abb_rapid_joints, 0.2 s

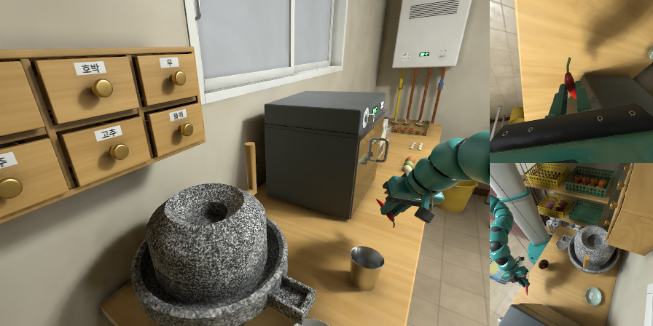R joints 9 4 -25 24 -38 -25 2, 674 -58 121, 51 9 -86, 20 96 21, 17. Torso joints 862. Camera 151 381 525, 92 -10 -39, -14 -99 -6
MoveAbsJ [8.6,3.8,-24.6,23.9,-38.5,-25.3,2.0], vmax, fine, tool0;
g_MoveTo 16.8;
Set_torso [861.9];

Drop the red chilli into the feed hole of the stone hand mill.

MoveAbsJ [5.2,3.7,-27.7,25.7,-41.7,-25.9,7.5], vmax, fine, tool0;
g_MoveTo 11.1;
